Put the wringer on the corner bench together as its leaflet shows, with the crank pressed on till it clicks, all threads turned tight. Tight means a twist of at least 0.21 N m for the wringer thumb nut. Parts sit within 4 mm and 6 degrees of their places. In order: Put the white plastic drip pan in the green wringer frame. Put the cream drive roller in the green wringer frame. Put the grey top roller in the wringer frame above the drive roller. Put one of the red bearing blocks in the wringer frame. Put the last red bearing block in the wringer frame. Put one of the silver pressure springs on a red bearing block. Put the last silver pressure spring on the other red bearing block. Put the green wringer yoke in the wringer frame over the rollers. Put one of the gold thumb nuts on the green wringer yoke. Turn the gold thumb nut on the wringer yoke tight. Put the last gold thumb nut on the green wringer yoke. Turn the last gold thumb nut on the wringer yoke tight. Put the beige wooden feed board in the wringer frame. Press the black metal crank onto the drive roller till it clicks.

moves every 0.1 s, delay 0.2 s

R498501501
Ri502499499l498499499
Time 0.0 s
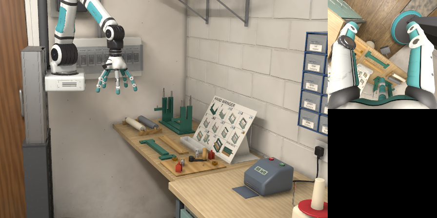C514 R445584694500600499480501598158t500410647i585472647m553573647r447573647l415472647e373466751

Ri510497495l490497495
Ri519494489l481494489
R497500499i518494489l482494489
Ri516495489l484495489
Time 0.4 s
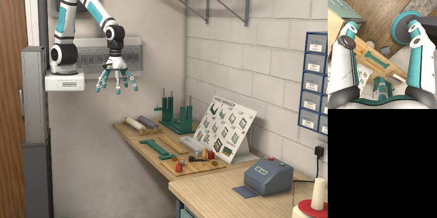C514 R445584694500600499480501598158t500410647i591470644m553573647r447573647l409470644e373466751

Ri512496491l488496491
hold
hold
hold
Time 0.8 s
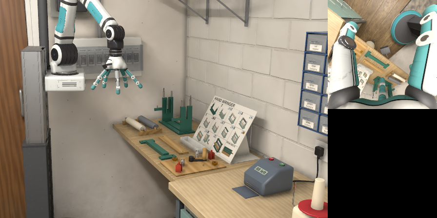C514 R445584694500600499480501598158t500410647i611464631m553573647r447573647l389464631e373466751

B503499500
B510495502
B519490503
B528486504
B535482506
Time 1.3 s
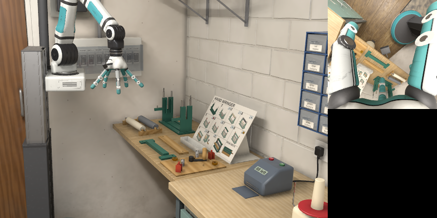C514 R447584694500600499480501598158t500410647i613463629m553573647r447573647l387463629e375466751

B540480507
B543478507
B544478507
B542479507
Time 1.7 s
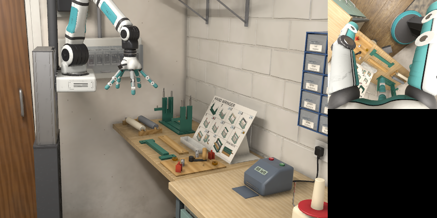C514 R465584691500600499478501598158t500410647i613463629m553573647r447573647l387463629e391466747

B538481506
B532484506
B523488504
B514492503
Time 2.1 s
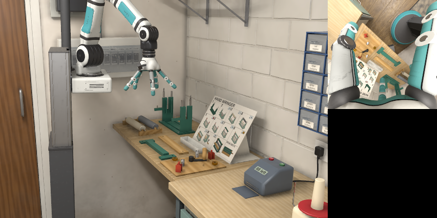C514 R485584688500600499476501597158t500410647i613463629m553573647r447573647l387463629e412466743

B507496502
hold
hold
hold
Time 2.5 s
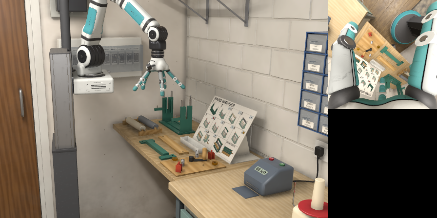C514 R495585686500600500475500597158t500410647i613463629m553573647r447573647l387463629e425468739

hold
hold
R504499506500503500500t500503500m498498500r502498500
R507500514500506500500t500507500m496495500r504495500
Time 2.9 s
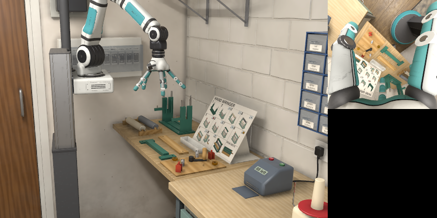C514 R494584687500600499475501597158t500410647i613463629m553573647r447573647l387463629e425468739

R511508523500509500500t500510500m495492500r505492500
R515517529500513500500t500510500m494492500r506492500
R519524533500515500500t500509500m494491500r506491500
R520528536500516499500t500507500m494491500r506491500
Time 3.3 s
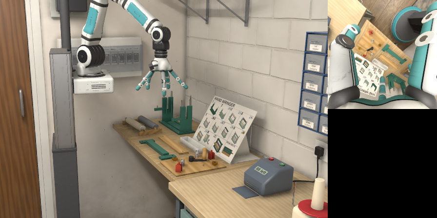C514 R498586693500600499483501599150t500417647i613463629m549568647r451568647l387463629e427468740

R520529537500516499500t500505500m494491500r506491500
R520529537501516499500t500505500m494491500r506491500
R520529536501516499500t500506500m493491500r507491500
R520529535500516500500t500507500m493491500r507491500
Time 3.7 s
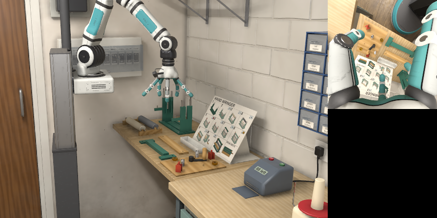C514 R507598709499600499508501600126t500427647i613463629m542557647r458557647l387463629e435471741

R519530535500516500500t500508500m493491500r507491500
R519531536501516499500t500508500m493491500r507491500
R519531535501517499500t500508500m493491500r507491500
R518531534500517499500t500508500m497496500r503496500
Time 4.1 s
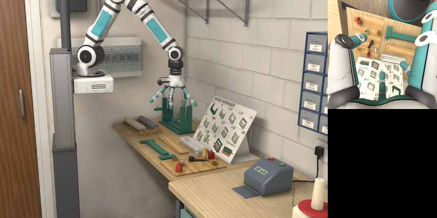C514 R516612725499600499532501595104t500435647i613463629m534546647r466546647l387463629e448476743

R519532534500516499500t500508500m497496500r503496500
R518532534501516499500t500509500
R518533533501516499500t500501499m499499499r501499499
R518533533500516499500t500509498i499501501m494492498r506492498l501501501
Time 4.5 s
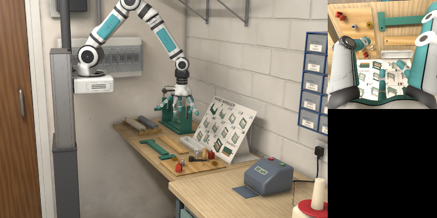C514 R525626741499600499555501583085t500445647i613463629m528539647r472539647l387463629e462485748

R518533533500516499500t500502500i500500499m500499500r500499500l500500499
R518533533501516499500t500504500i500500499l500500499
R518534532501516499500t500502501
R517534531501515499500t500502500
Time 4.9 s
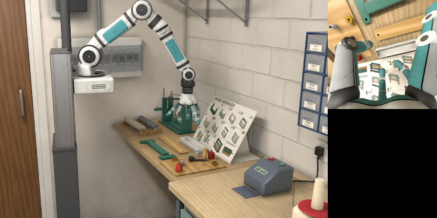C514 R534642756499600499574501567071t500453646i612464630m525534646r475534646l388464630e474497755

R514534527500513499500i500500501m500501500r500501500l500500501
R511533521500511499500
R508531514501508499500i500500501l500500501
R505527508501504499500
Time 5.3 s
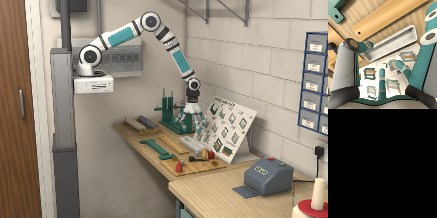C514 R541658770499600499588501548075t500454646i613463629m527536647r473536647l387463629e483511763

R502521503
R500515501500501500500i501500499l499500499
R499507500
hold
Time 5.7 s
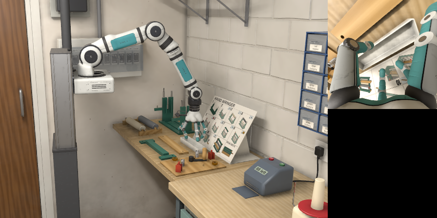C514 R544670774500600500591500541075t500454646i612464630m527537647r473537647l388464630e488522766

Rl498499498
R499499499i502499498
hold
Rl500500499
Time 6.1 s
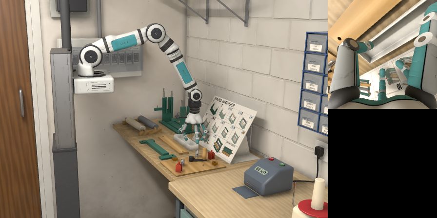C514 R544672775500600500592501540075t500454646i611464631m527537647r473537647l388464630e488524766

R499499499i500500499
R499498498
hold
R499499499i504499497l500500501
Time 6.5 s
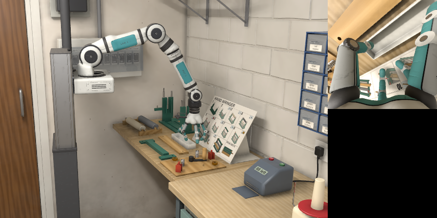C514 R544672775500600500592500540075t500454646i613463629m527537647r473537647l388464630e488524766

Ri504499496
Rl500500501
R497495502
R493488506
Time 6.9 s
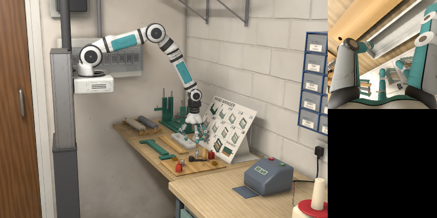C514 R544672774500600500592500540075t500454646i612464630m527537647r473537647l387463629e488524766

R487487514l499500499
R479493524
R476498528
R478501526i500500501l498499498
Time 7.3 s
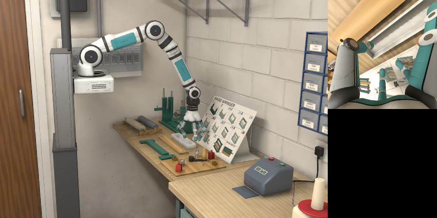C514 R541668778500600500592500540075t500454646i613463629m527537647r473537647l388464630e486520768

R483505518501500500500
R490509510
R495509504l500500499
hold
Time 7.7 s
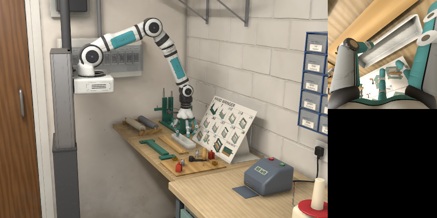C514 R532669789500600500592500540075t500454646i614463628m527537647r473537647l388464630e484518775

Ri502499498
Ri502499498l496499497
Rl496499496
R500504499
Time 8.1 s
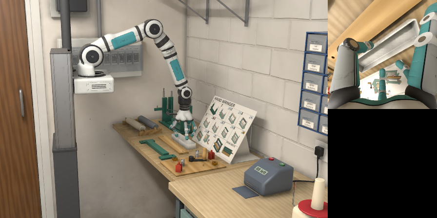C514 R531672790500600500592500540075t500454646i612464631m527537647r473537647l391464632e484519776

R500513499l499500499
R500517498
R500515498
R499509499
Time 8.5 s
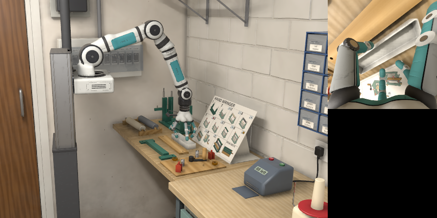C514 R531675790500600500592500540075t500454646i613463629m527537647r473537647l387464629e485522777

R499503499
hold
Rt500501500m499498500r501498500
Rt500505500m497496500r503496500
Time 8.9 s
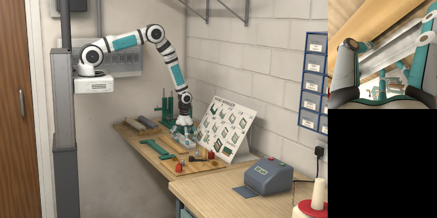C514 R531679790500600500592500540075t500454646i613463629m527537647r473537647l387464629e486526777

Rm497496500r503496500
Rt500504500m497496500r503496500
Rt500504500m497496500r503496500
Rt500504500m497496500r503496500
Rt500504500m497496500r503496500
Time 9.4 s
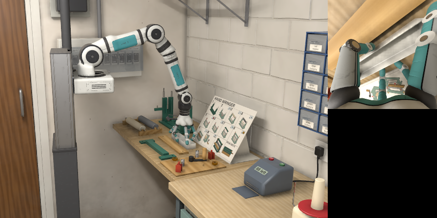C514 R531679790500600500592500540065t500459646i613463629m524533647r476533647l387464629e486526777

Rt500501500m499499500r501499500
Rt500506498i498501501m497495498r503495498l502500502
Rt500512496i495502504m494491496r506491496l506502505
Rt500516494i494502505m492488495r508488495
R500495499i494502505l506502505
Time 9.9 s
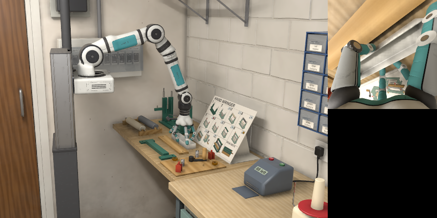C514 R531679790500600500592500540059t500462647i612464630m521530647r479530647l388464630e486526777

R500491499t500516494i494502505r507488495l506502505
R499487499i494502505m493488495l506502505
R499484499i494502505
R499486499
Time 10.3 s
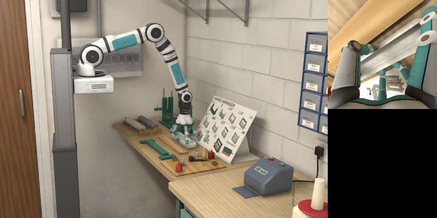C514 R531677790500600500592500540057t500463646i608465633m521529646r480529646l392465633e486524777

R500489499
R500493499
R499497499
hold
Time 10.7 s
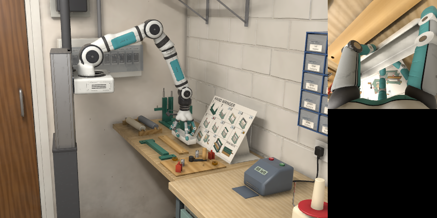C514 R531672790500600500592500540057t500463646i607465634m521529646r480529646l392465633e484520776

hold
R499489499
R499477499
R500465499i494502505m494488496r506487496l506502505
R499457500
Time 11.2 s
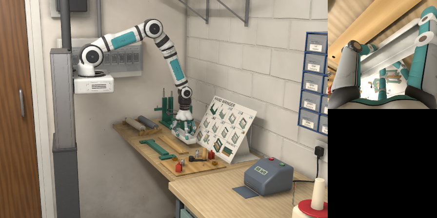C514 R531670790500600500592500540057t500463646i607465634m521529646r480529646l392465633e484518776

R499450502
R499448505
R498448511i493503506r505487495
R497450518
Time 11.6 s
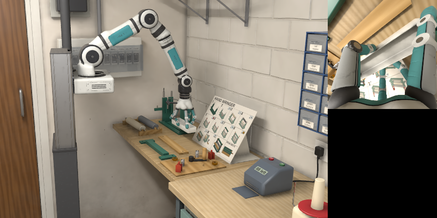C514 R531652791500600500592500540057t500462646i607465634m521529646r480529647l393464634e476504774

R497454526
R497459533
R496464539
R495468542
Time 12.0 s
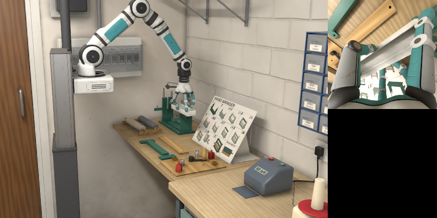C514 R530630799500600500592500540057t500462646i605465636m520529646r479529647l392464634e465492775

R495471544m495487495
R494473545
R494476547
R495479548
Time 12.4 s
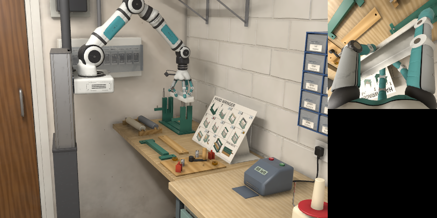C514 R528616818500600500592500540057t500462646i605465636m520529646r479529647l392464634e458488781

R495484549
R494489550
R494495551
R494503550
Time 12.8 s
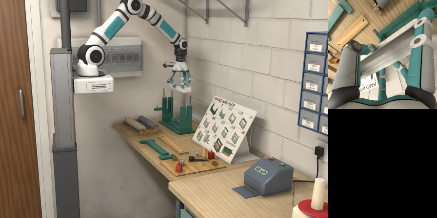C514 R526607840500600500592500540057t500462646i605465636m521529646r479529646l392464634e456489790

R495519543
R495533535
R497543524
R498548514
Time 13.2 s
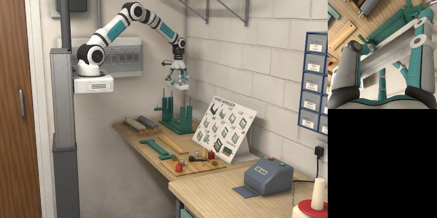C514 R523610862500600500592500540057t500462646i605465636m521529646r479529646l392464634e457499801

R498551506
R499552502
R499553500m496487496r504487496
R499553498
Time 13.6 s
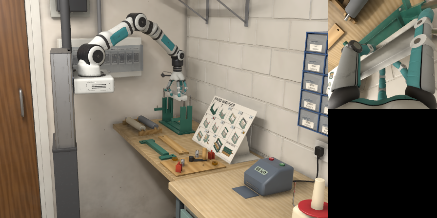C514 R522631871499600500592501540057t500462646i605465636m521529646r479529646l392464634e462513809

R499549498
R499544498
R499537498500499499500
R499531498
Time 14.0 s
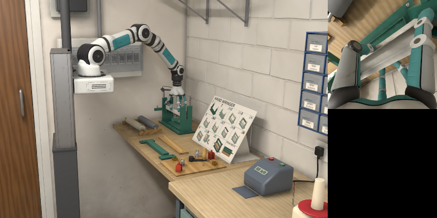C514 R522655871499600500592501540057t500462646i605465636m521529647r479529647l392464634e466529814

R499523499
R500515499
R500507499
hold
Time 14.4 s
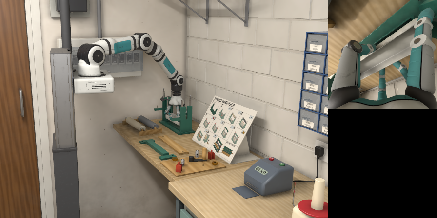C514 R522670871500600499591500541057t500462646i605465636m521529647r479529647l392464634e467540816

hold
hold
hold
R499499498501501500500
R499500498
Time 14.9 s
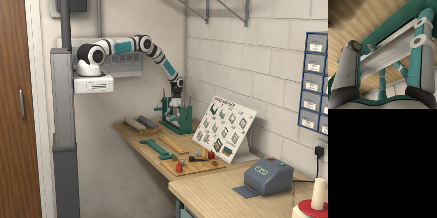C514 R523672871500600500591500541057t500462646i605465636m521529647r479529647l392464634e468542816

R500501498
R500503499m497486495r504487495
R499505499500500501500
R499506499
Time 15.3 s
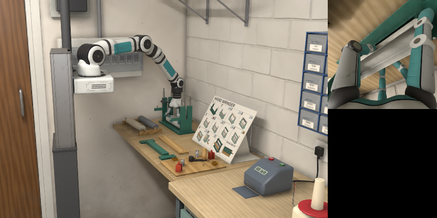C514 R523673871500600501592500540057t500462646i605465636m521529647r479529647l392464634e468542816

R500505499
R499504498
hold
hold
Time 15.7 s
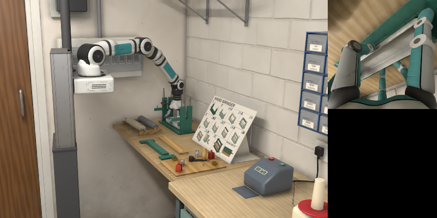C514 R523676871499600500592501540056t500462647i605465636m521528647r479529646l392464634e468546816

R499500499t500513495i499501501m497490497r503491497l504502503
Rt500504499m499497499r501497499l501501501
Rt500499500i500500501m501500500r499500500l500500501
Rm501500500r499500500
Rt500499500m501500500r499500500
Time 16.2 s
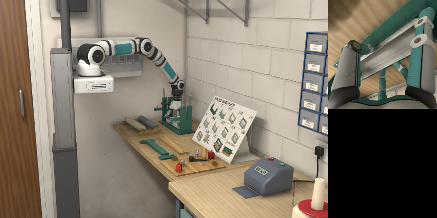C514 R523676871499600501592501540058t500461647i605465636m521529647r479529646l392464633e468546816

Ri503499497m501500500r499500500l501500500
Rt500497500i499501501m502502500r498502500l499500500
Rt500495500i504499497m505506500r495506500l500501500
Ri503500498m505507500r495506500l500501500
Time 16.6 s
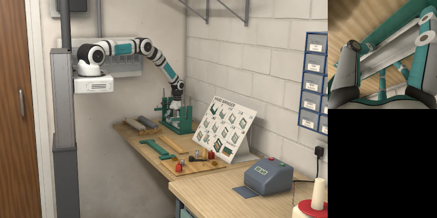C514 R523676871499600500592501540061t500460647i607464634m522530647r478531647l393464634e468546816

Rt500499500i504500497m503504500r497504500l496500497
R499497499i503500498r499501500l495499495
R499488499l495499495
R498477499t500502500i501500498m498498500r501498500l498500498
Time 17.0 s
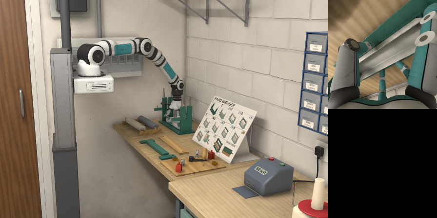C514 R523676871499600500592501540073t500456647i611464631m527536647r474536647l390464632e468546816

R494467497m499499500r501499500
R488461495t500506499i501500499m497496499r503496499l498499498
R476462491500499500500t500502500i503499497m499498500r501499500
R465467487t500502500r501499500
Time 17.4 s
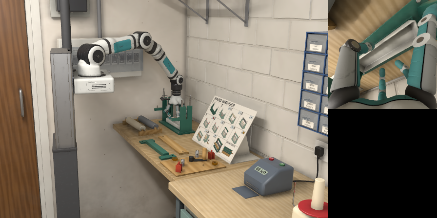C514 R521665870500600501592500540070t500458647i609465632m525535647r474535647l390465632e467537815

R458476485499499501500t500507498i502499498m496494499r504495499l499500499
R454485483499498501500t500500499i504499496m499499500r501499500l497499497
R451492483t500498500
R451495483500499500500t500496501
